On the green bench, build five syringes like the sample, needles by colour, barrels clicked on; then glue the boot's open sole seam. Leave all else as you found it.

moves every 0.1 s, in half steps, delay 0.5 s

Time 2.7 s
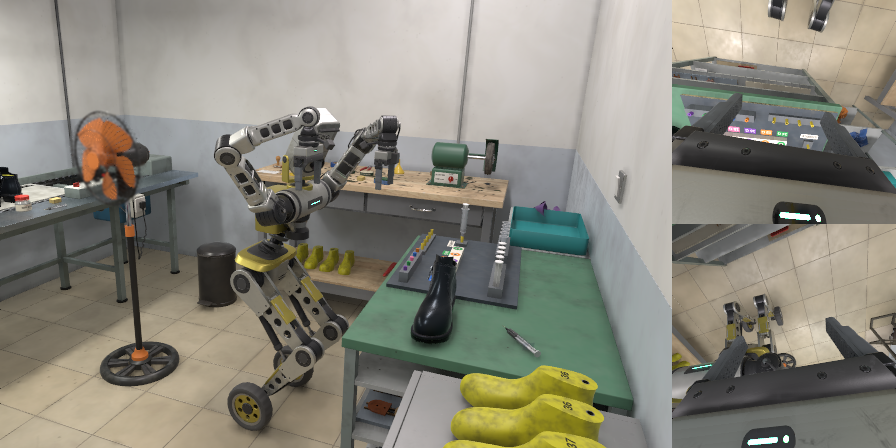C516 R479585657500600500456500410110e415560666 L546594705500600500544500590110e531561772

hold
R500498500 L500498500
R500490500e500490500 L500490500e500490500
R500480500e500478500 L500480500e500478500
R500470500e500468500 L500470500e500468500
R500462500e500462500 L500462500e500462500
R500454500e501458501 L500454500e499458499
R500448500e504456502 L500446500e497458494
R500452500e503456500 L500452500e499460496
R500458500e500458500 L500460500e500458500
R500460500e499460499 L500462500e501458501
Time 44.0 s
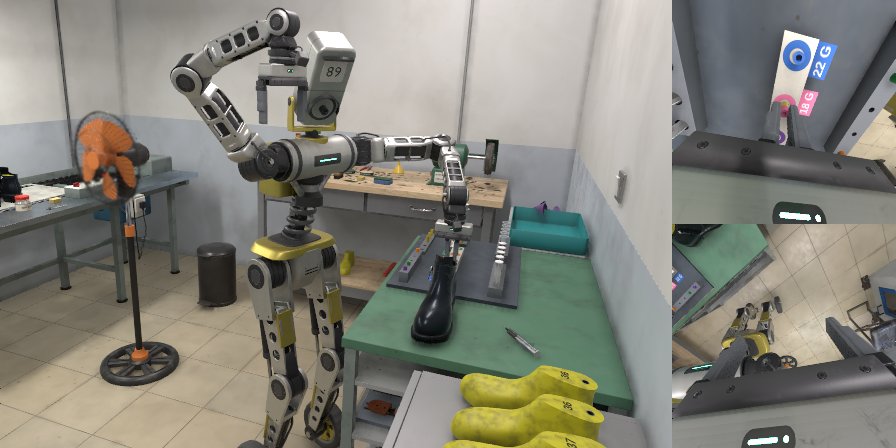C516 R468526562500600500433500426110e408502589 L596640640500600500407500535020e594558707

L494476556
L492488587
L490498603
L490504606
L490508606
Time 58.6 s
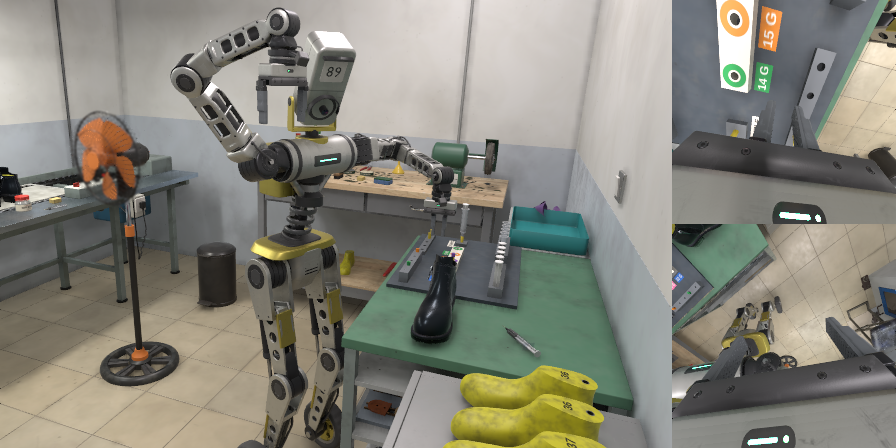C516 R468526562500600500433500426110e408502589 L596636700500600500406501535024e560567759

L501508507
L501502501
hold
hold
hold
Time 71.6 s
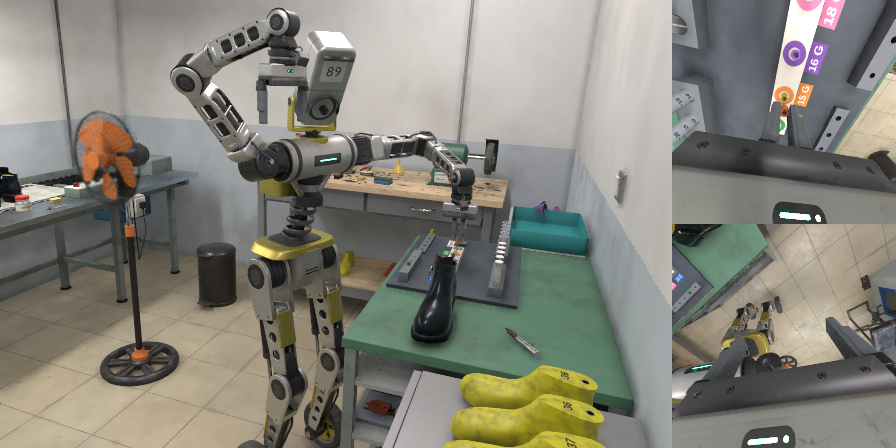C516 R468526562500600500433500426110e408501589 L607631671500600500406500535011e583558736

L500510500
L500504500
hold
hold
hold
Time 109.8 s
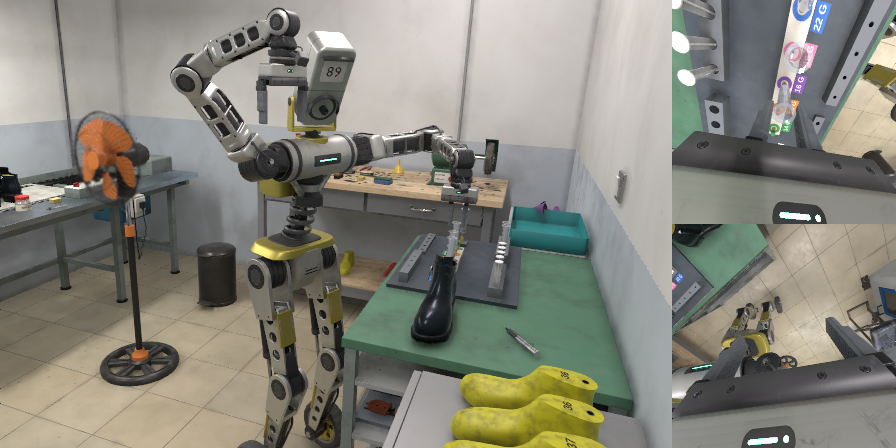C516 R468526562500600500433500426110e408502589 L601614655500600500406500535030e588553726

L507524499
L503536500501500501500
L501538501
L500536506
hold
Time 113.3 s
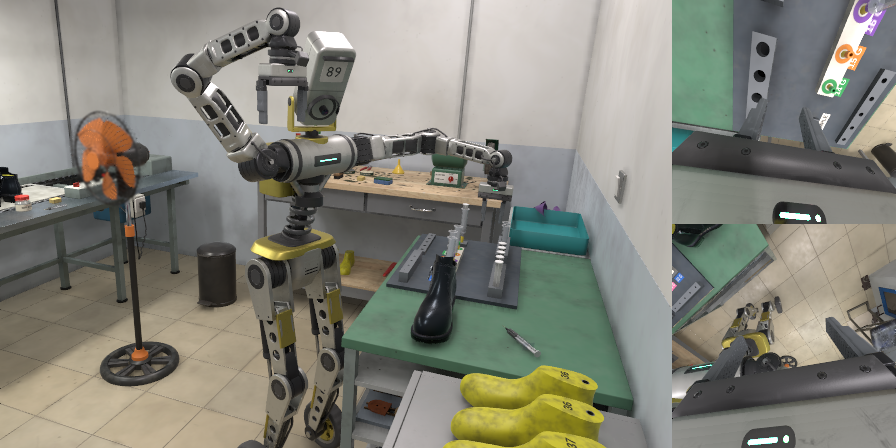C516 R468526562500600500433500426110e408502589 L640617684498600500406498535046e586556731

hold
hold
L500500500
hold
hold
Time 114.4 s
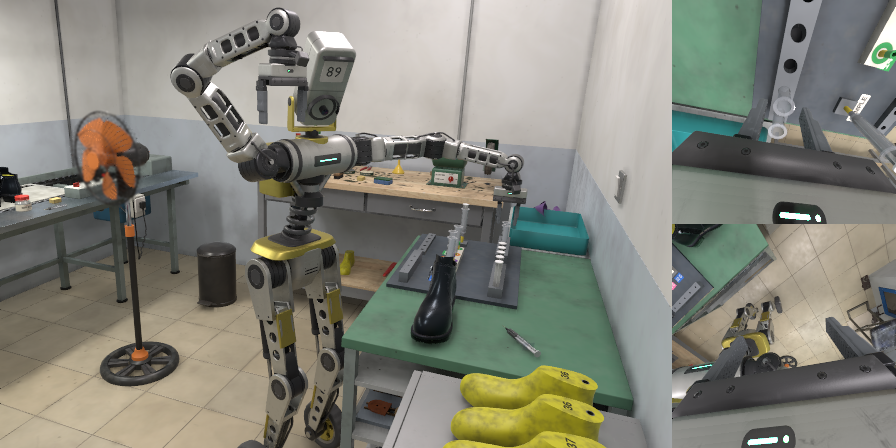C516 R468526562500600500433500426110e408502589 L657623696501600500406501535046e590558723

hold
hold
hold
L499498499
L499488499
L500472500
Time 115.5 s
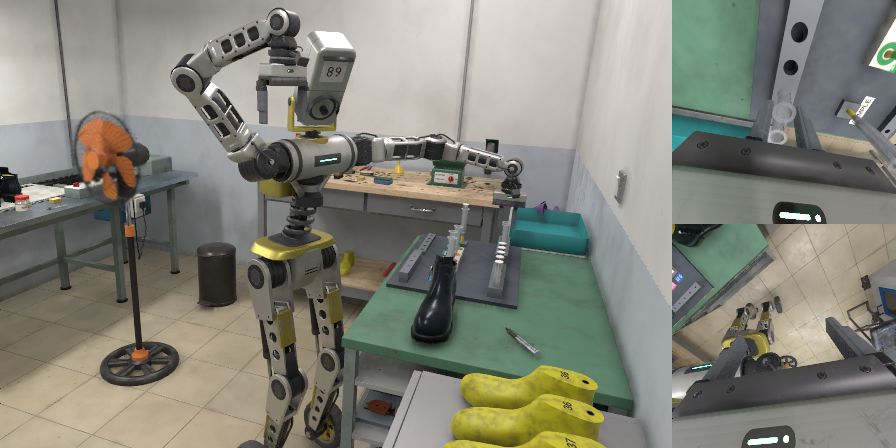C516 R468526562500600500433500426110e408502589 L657625696500600500406500535030e590559723

L399496448
L398498446
L398498446
L398500446
L401500446
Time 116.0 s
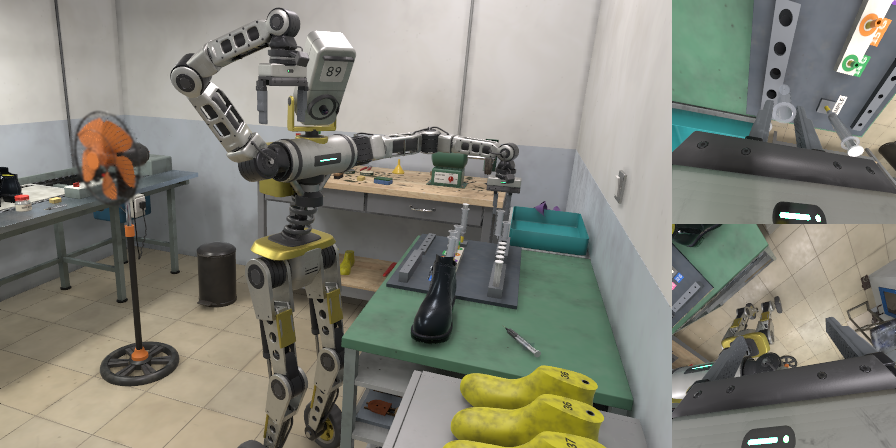C516 R468526562500600500433500426110e408501589 L646612691501600500406501535030e587555730

L415506456
L434514465
L463516480
L486512491
hold
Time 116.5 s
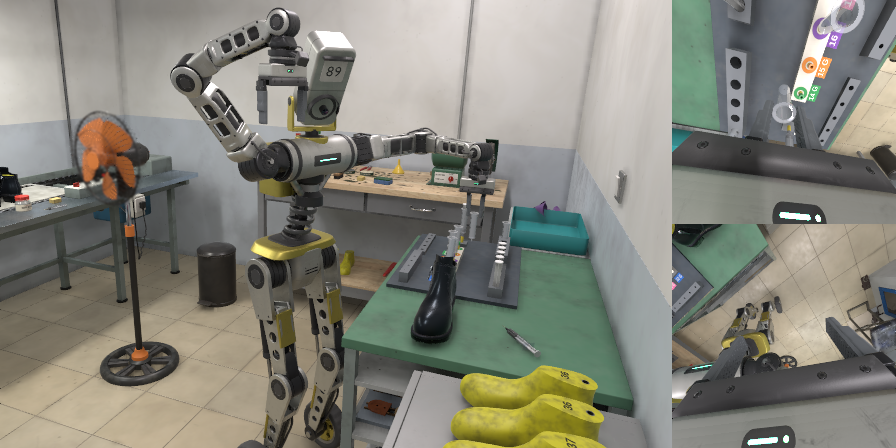C516 R468526562500600500433500426110e408501589 L619611677501600500406501535030e581557739

L500502500
hold
hold
hold
L500504500
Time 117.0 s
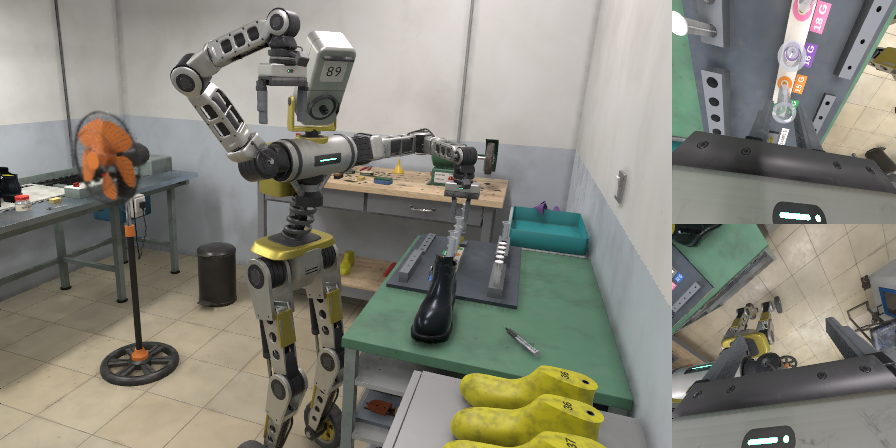C516 R468526562500600500433500426110e408501589 L607614671501600500406501535030e582557738

L500508500
L500508500
L500508500
L504510499501500504500
L509512498504500507500e508492488
L507526499503500506500e506490489
L503538500e505502493
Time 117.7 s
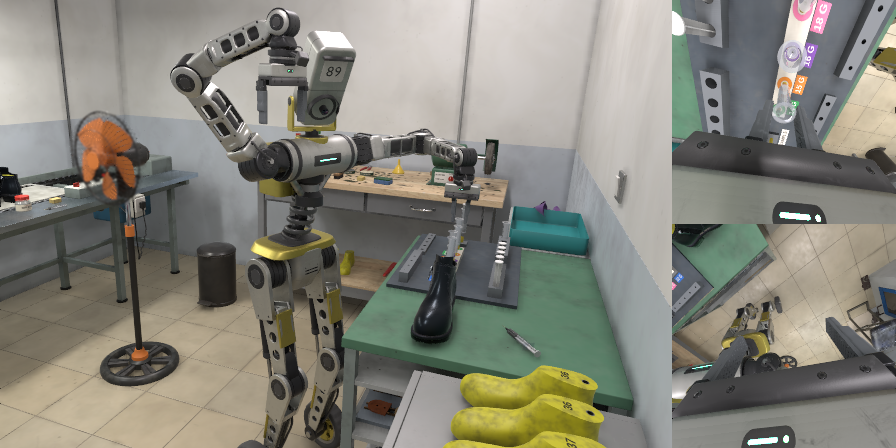C516 R468526562500600500433500426110e408501589 L607615671500600500406501535030e582557738

L500536503
L498536507
hold
L498526507
L498514507
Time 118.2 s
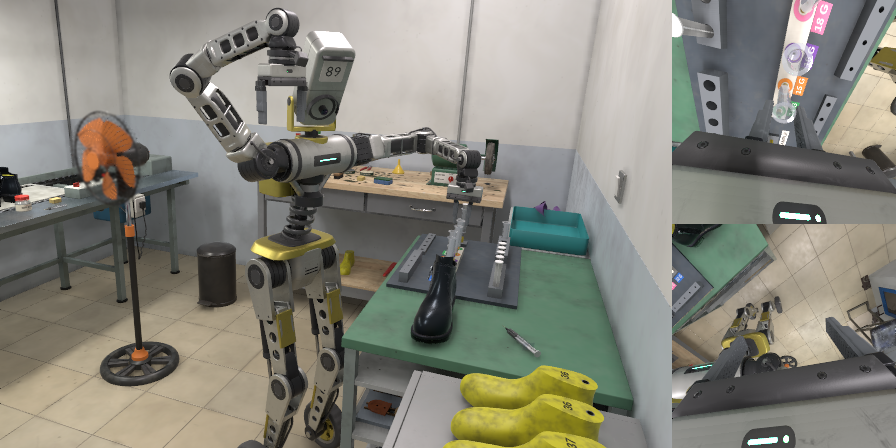C516 R468527562500600500433500426110e408501589 L609616670498600500406498535030e583556736

L498502507
L498498507
hold
hold
hold
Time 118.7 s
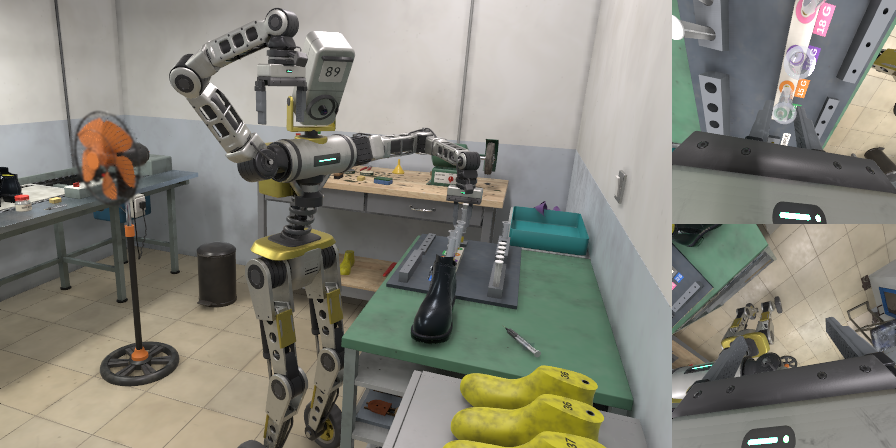C516 R467527562500600500433500426110e408502589 L609617669499600500406499535030e583556736

hold
L497500500503500503516
hold
hold
hold
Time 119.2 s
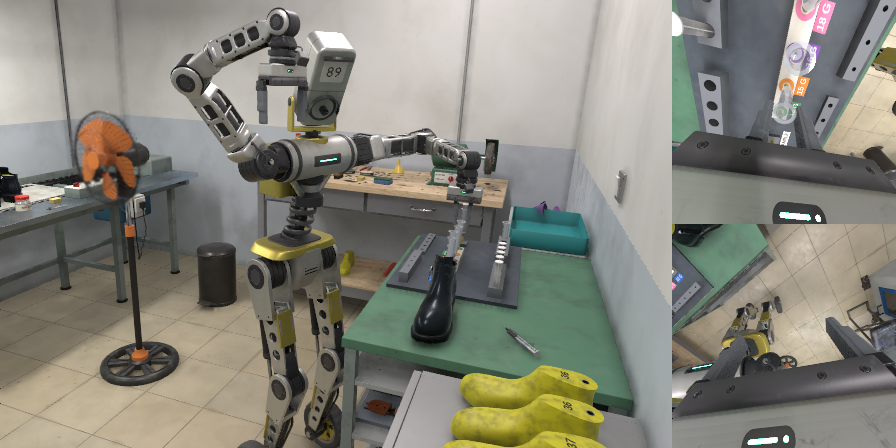C516 R468526562500600500433500426110e408502589 L609617670498600500406498535030e583557737

L501490501
L501470501
L518466511499500499500
L544480531
L565498546
L576510555
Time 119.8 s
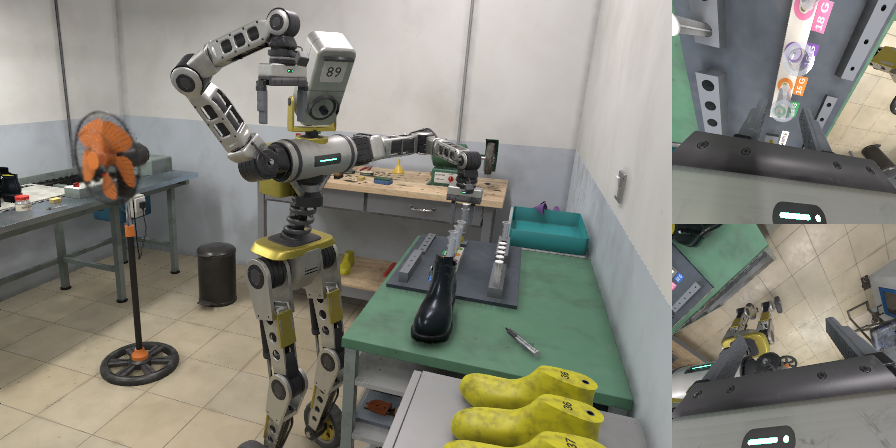C516 R468526562500600500433500426110e408502589 L608617670497600501406497535046e583556736

L580516557499500499500
L580516557
L579516558500500497500
L580516557e509494484
L580516557500500497500e515490475
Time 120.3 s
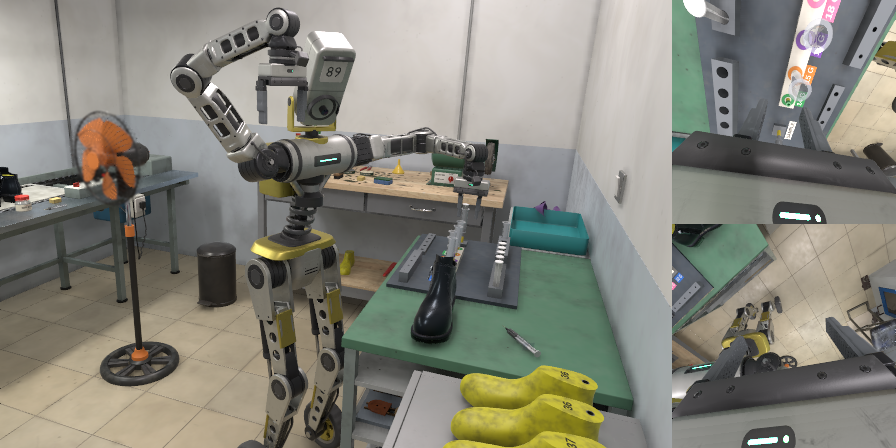C516 R468526562500600500433500426110e408502589 L617612676497600501406497535046e582556738

L580516557
L579516555500500497500
L576516552
L561516542500500497500
L538520525
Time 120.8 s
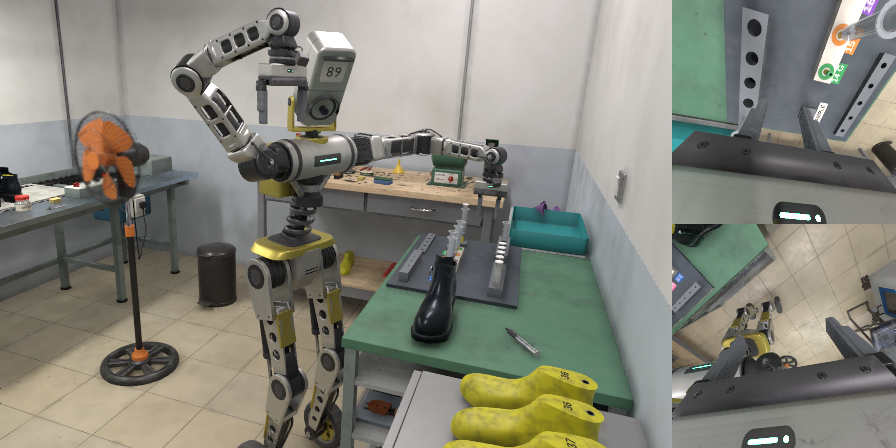C516 R468526562500600500433500426110e408502589 L639616692498600500406498535046e583557736

L518516511
L505508503
hold
hold
hold
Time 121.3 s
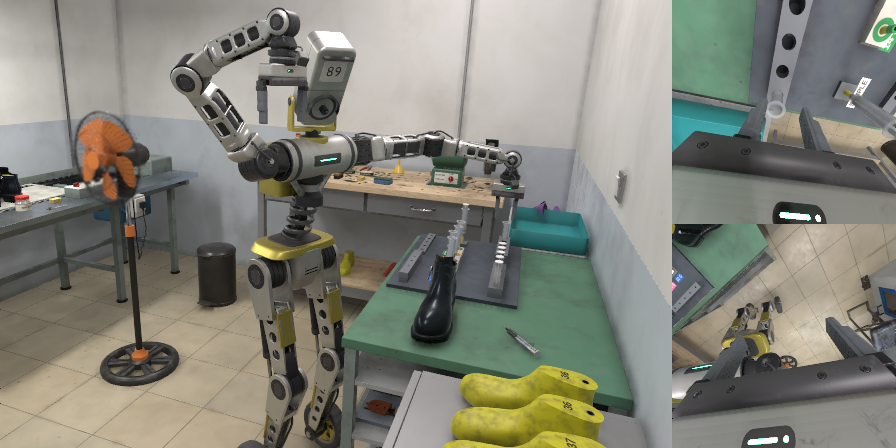C516 R468526562500600500433500426110e408501589 L658620706499600500406499535046e589557724

hold
L501516499
L500532497
L499524499
L499508499
hold
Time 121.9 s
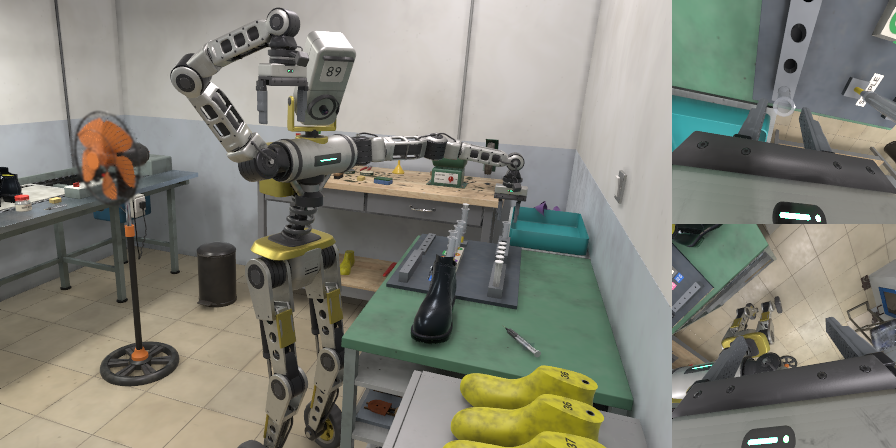C516 R468526562500600500433500426110e408501589 L661622707500600500406500535046e591558722

L500500500
L500500500500500500475
hold
hold
hold
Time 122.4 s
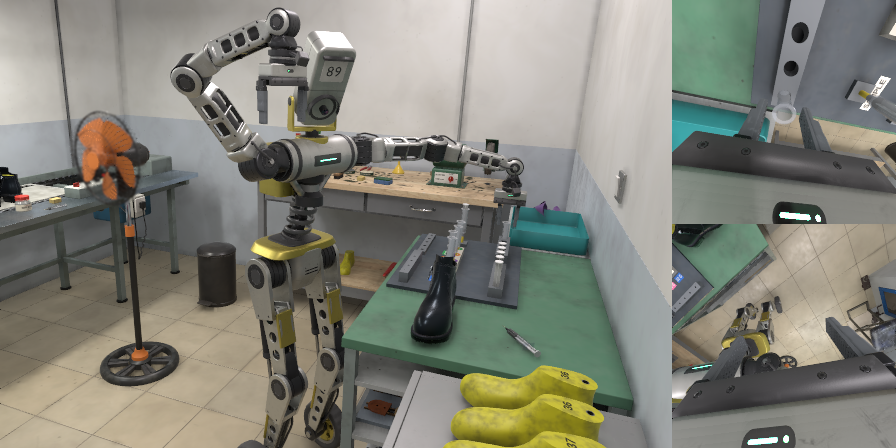C516 R468526562500600500433500426110e408501589 L661627707500600500406500535046e591560721

L501494501
L501482501
L500458500
L499432499
L482432492
L452456479
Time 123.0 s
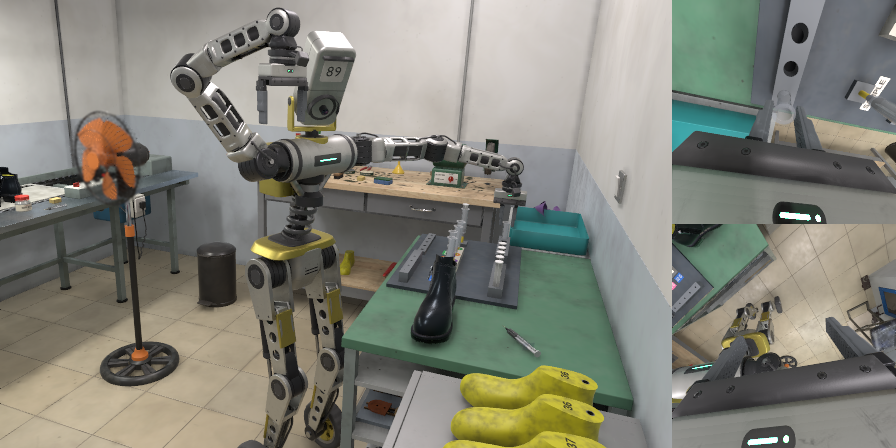C516 R468526562500600500433500426110e408501589 L661627707500600500406500535030e591560721

L428480471
L413492463
L405496457
L400498455
L400500458
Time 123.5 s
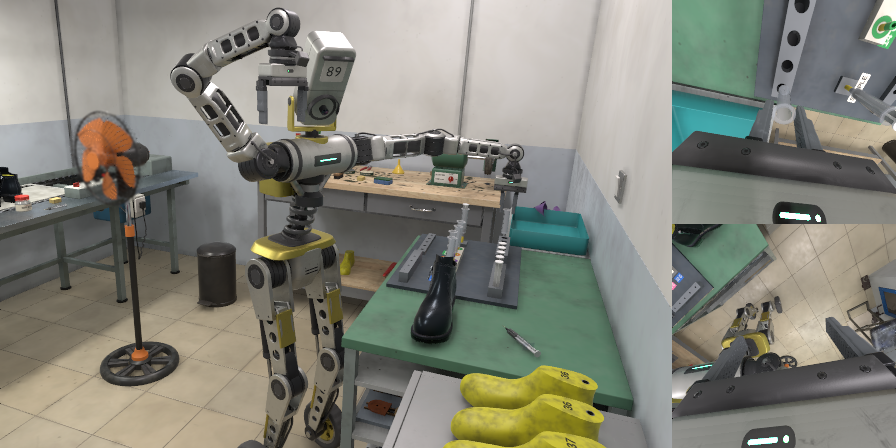C516 R468526562500600500433500426110e408501589 L658613706500600500406500535030e589556724

L400500458
L406502458
L420508464
L442514474
L471516486
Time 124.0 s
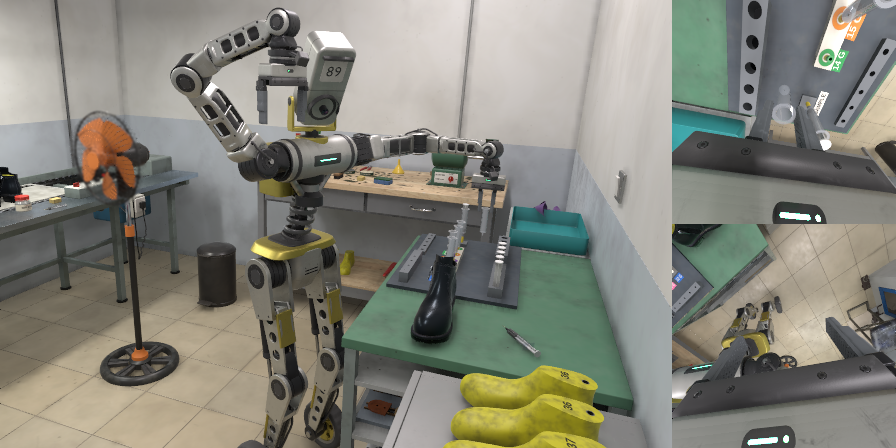C516 R468526562500600500433500426110e408501589 L634611695501600500406501535030e579558741

L490512495
hold
hold
hold
hold
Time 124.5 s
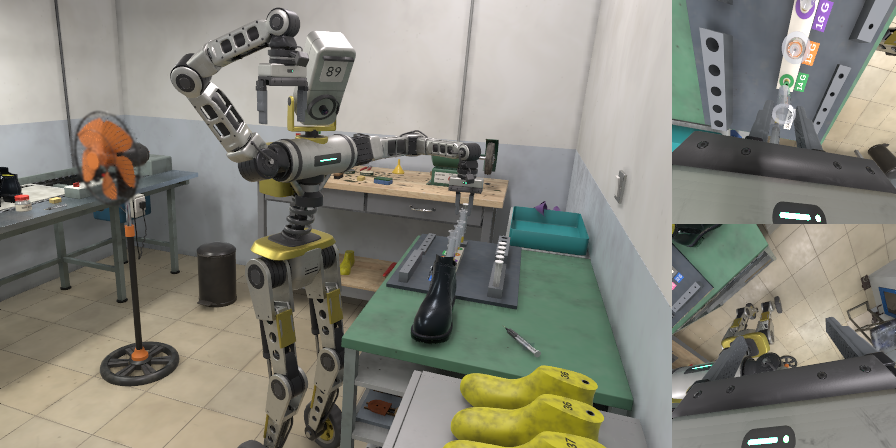C516 R468526562500600500433500426110e408501589 L613613687501600500406501535030e574561747

hold
hold
L501502499
hold
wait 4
L500502500
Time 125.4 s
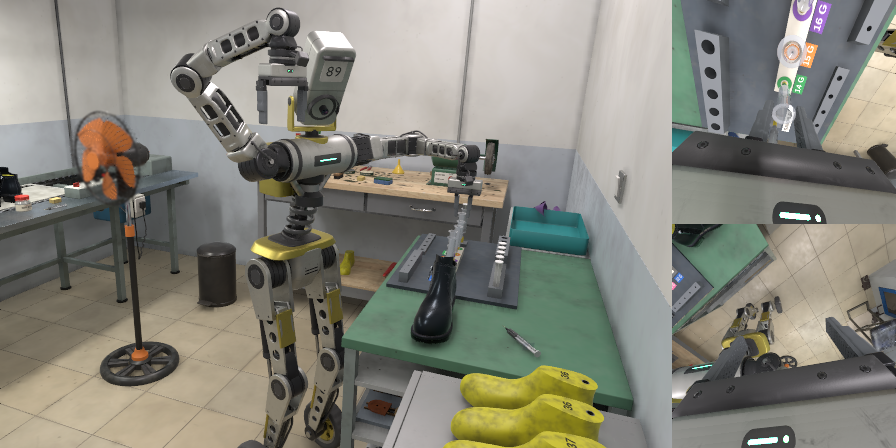C516 R468526562500600500433500426110e408501589 L613614686500600500406500535030e574561747

L500506500
L500508500
L500506500
L504508499501500504500
L509512498503500506500
L507526499503500506500
L503536500
L500538503
L497536505
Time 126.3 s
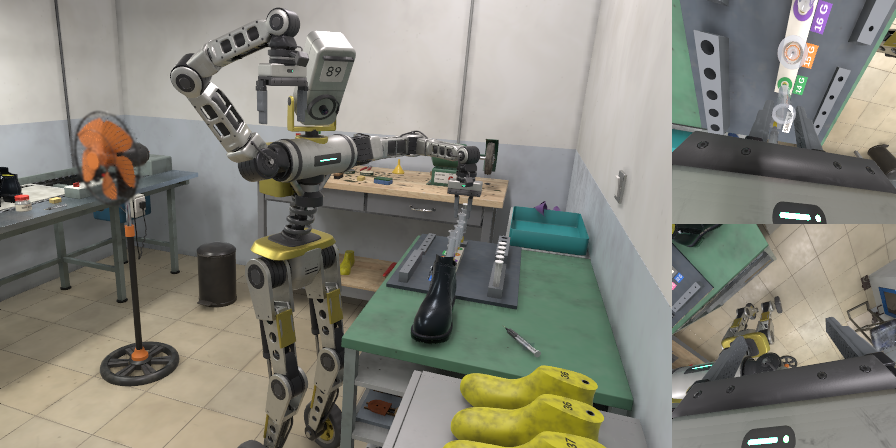C516 R468526562500600500433500426110e408501589 L613615686500600500406500535030e574561747

hold
L497526508
L497514508
L497502508
L497498505
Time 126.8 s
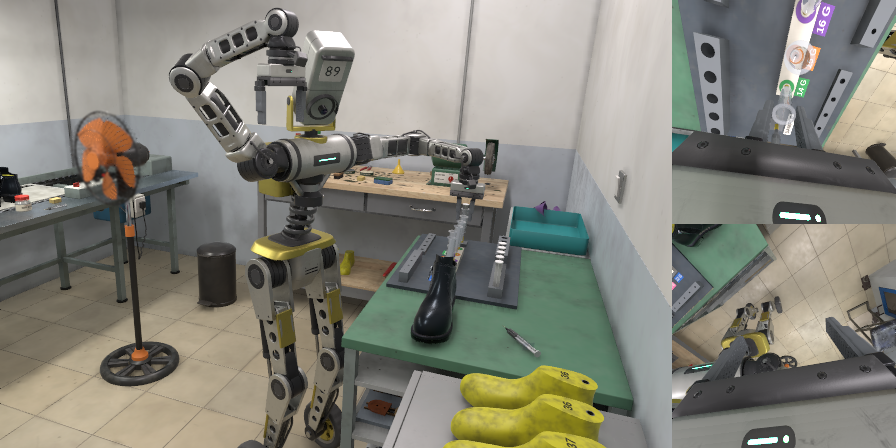C516 R467527562500600500433500426110e408501589 L615617685498600500406499535030e576560745

hold
hold
hold
hold
L497500500501500501516
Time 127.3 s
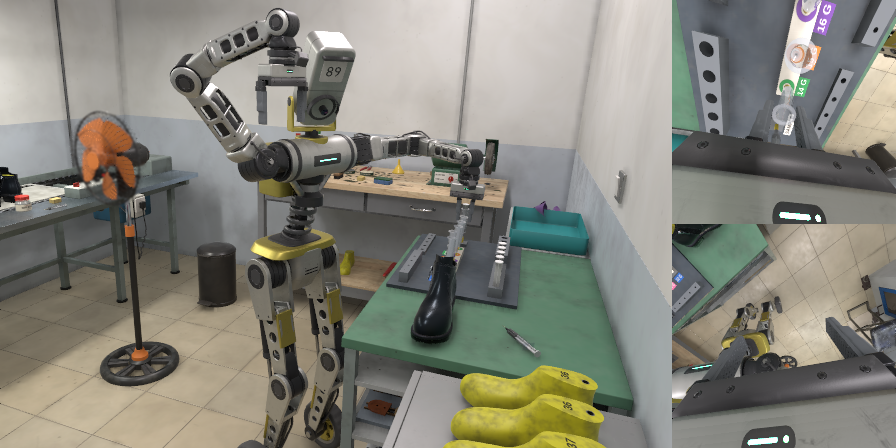C516 R468527562500600500433500426110e408502589 L615617686498600500406498535029e576560745

hold
hold
hold
L500490500
L500470500
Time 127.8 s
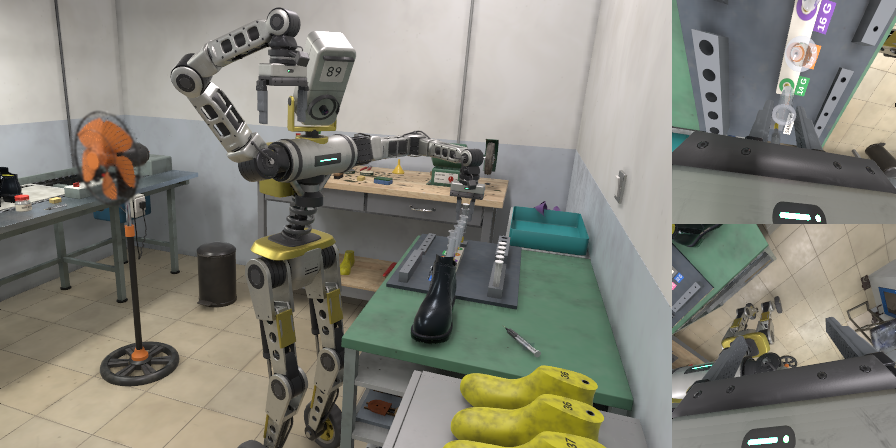C516 R468526562500600500433500426110e408501589 L615617686498600500406498535030e576560746

L514466482500500500492
L538482452
L556502425
L560516411499502499500
L555522405
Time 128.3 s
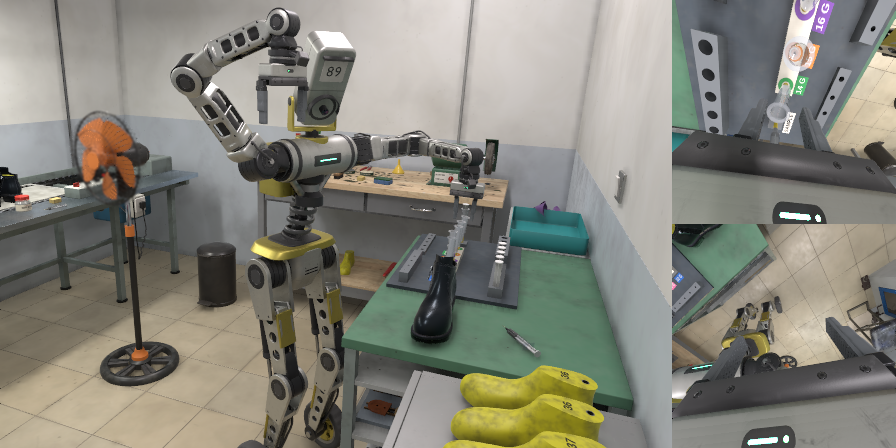C516 R468526562500600500433500426110e408501589 L614615686497600501406497535046e576560745

L548522401499500496500e542490403
L542522397e534492400
L538522399499500496500e527500398
L530522417e518502412
L520522447e509506441
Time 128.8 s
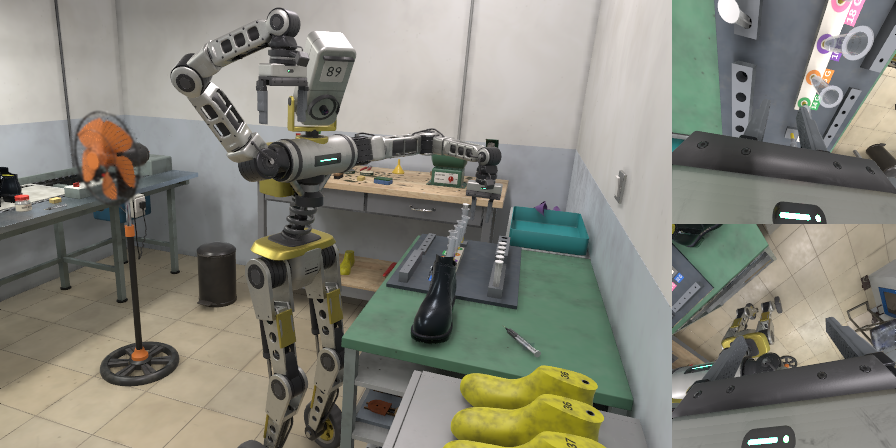C516 R468526562500600500433500426110e408501589 L626614669497600501407497535038e586556731

L511518474
hold
hold
hold
hold
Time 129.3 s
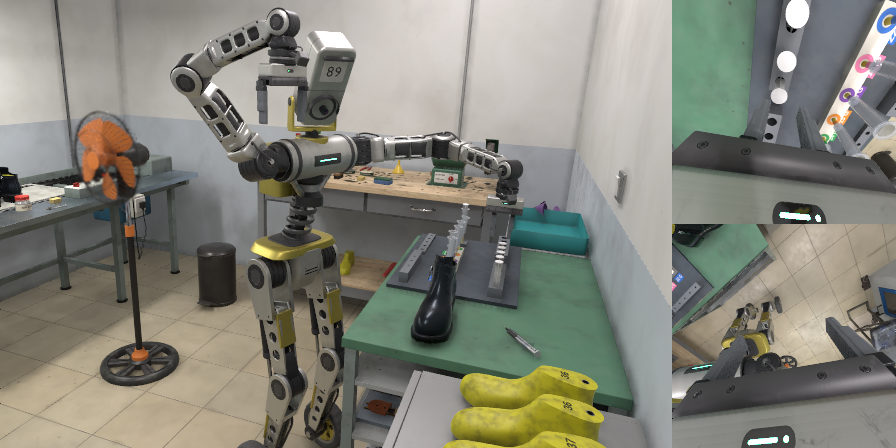C516 R468526562500600500433500426110e408501589 L636620644500600500406499535038e595555704

hold
L500514500
L500524500
L500520500
hold
hold
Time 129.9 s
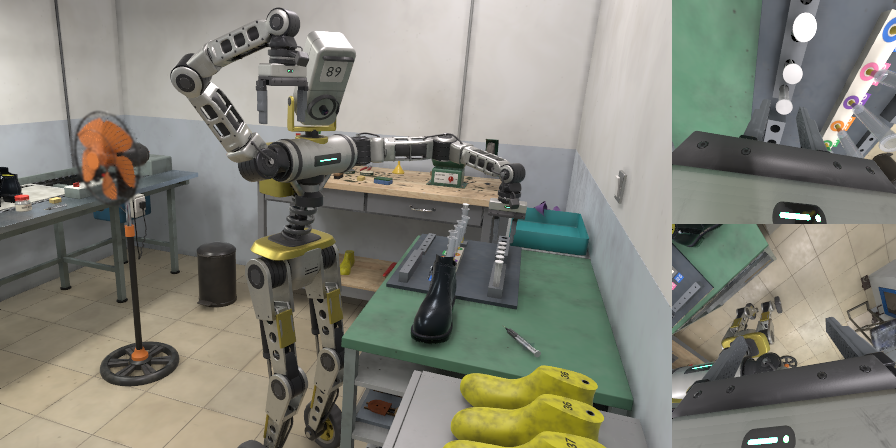C516 R468526562500600500433500426110e408501589 L637621642500600500406500535038e595556701

L500500500500500500476
hold
hold
hold
L500498500
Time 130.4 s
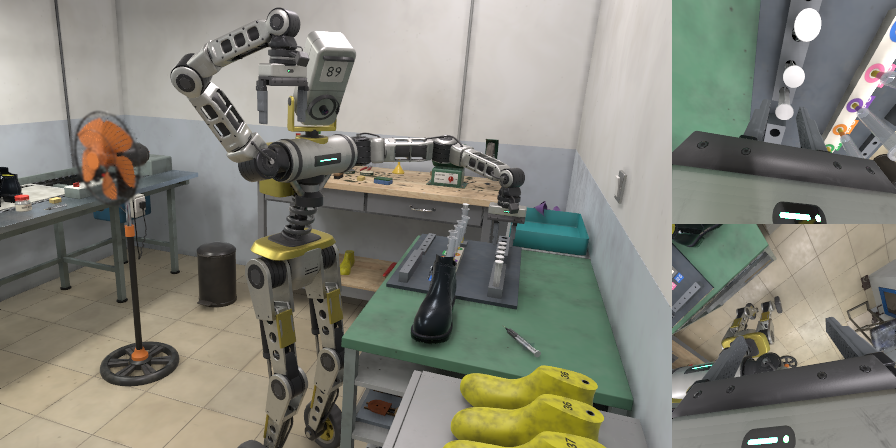C516 R468526562500600500433500426110e408501589 L637625642500600500406500535038e595558700

L500490500
L500478500
L499458501
L497440505
L487430522
L475430544
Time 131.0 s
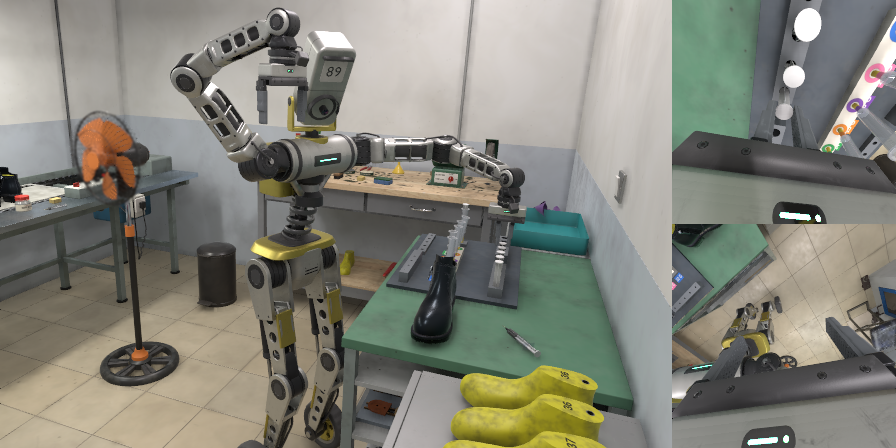C516 R468526562500600500433500426110e408501589 L637625642500600500406500535022e595558700

L465438563
L461448573
L459452577
L458452578
L458452578
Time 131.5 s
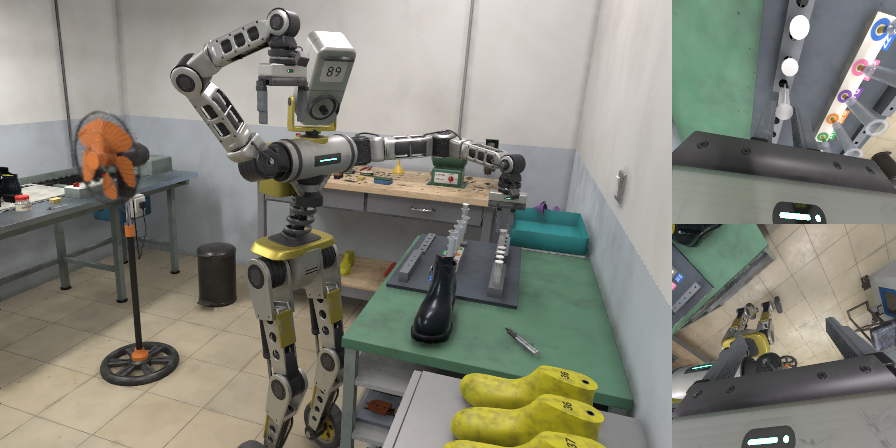C516 R468526562500600500433500426110e408501589 L635612644500600500406500535022e594553704

L458452578
L459452577
L459456574
L464476562
L473500545
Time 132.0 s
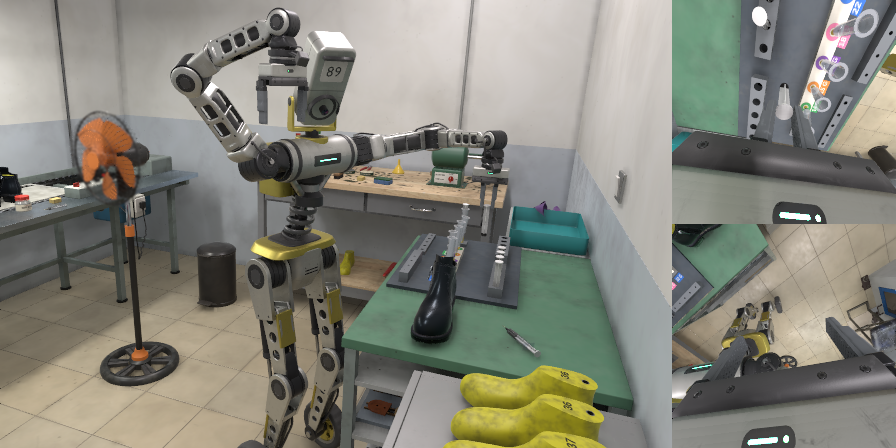C516 R468526562500600500433500426110e408501589 L625597664501600500406501535022e588551725

L487510525
L497510508
hold
hold
hold
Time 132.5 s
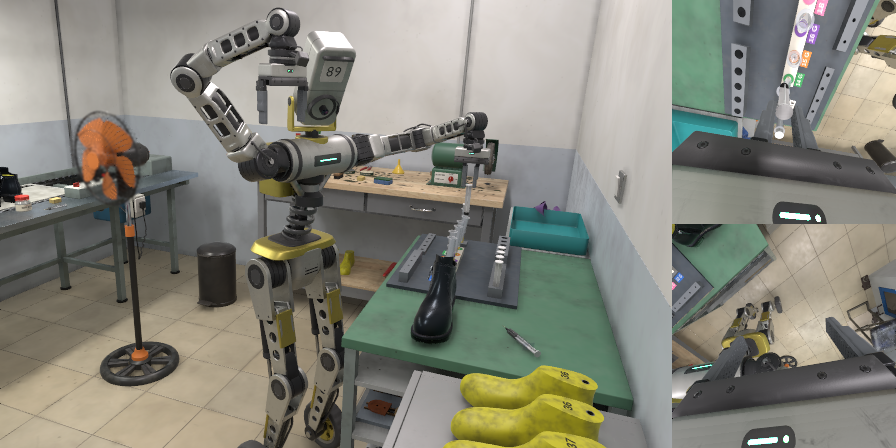C516 R468526562500600500433500426110e408501589 L615586683501600500406501535022e579555742

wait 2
L509500498500500503500
L517502495501500507500
L523504496502500511500
L526502496504500513500
L523502496502500511500
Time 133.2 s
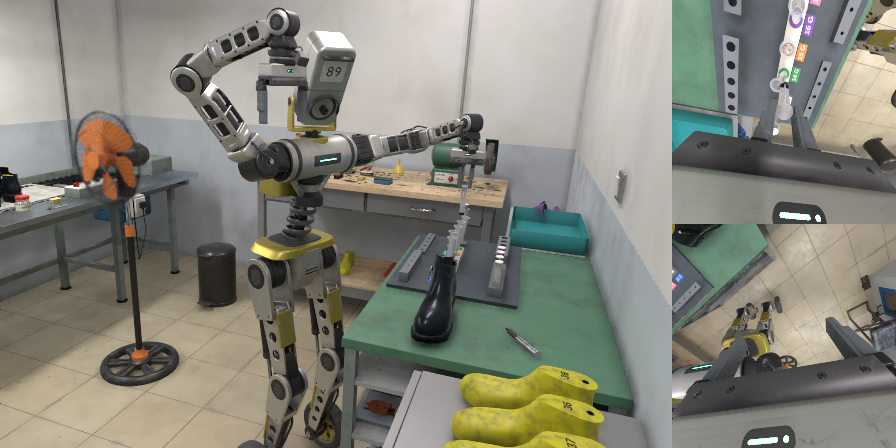C516 R468526562500600500433500426110e408501589 L613588686500600500406500535022e577557744

L519502497502500509500
L511500498
L504500499501500501500
hold
hold
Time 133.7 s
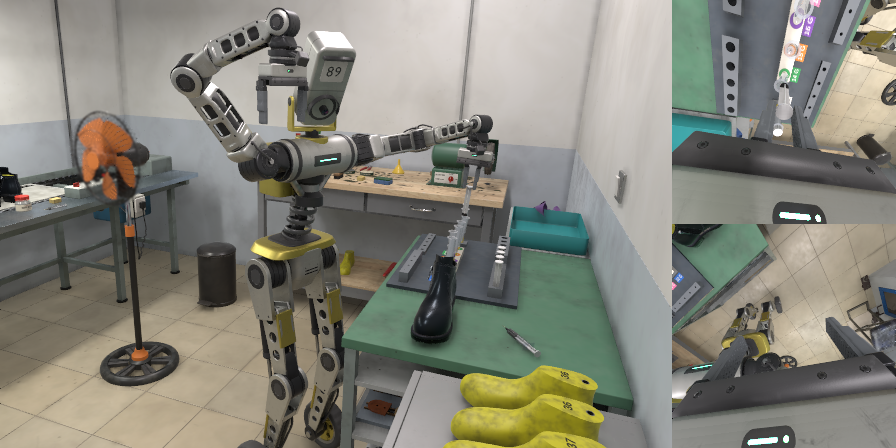C516 R468526562500600500433500426110e408501589 L617589686492600502407492535022e580555740

hold
L499500501
L499502501
L497510500
L497520500
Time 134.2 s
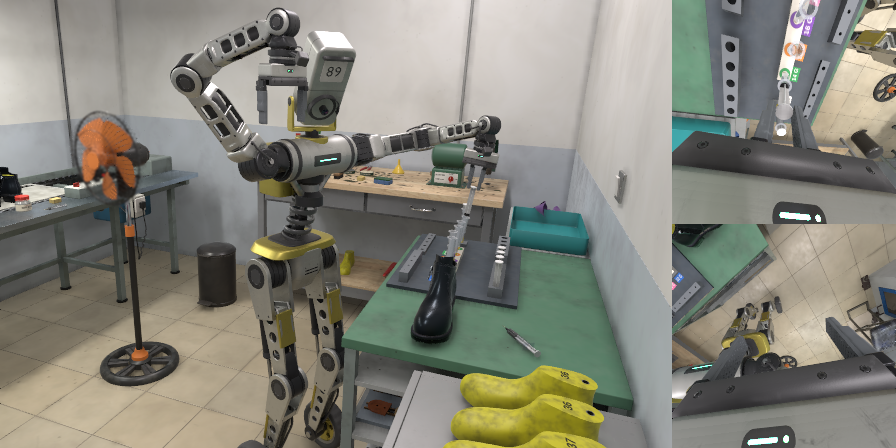C516 R468526562500600500433500426110e408501589 L620589685488599503407488535022e582554737

L496526501
L496530501
L497530503500500503500
hold
hold
hold
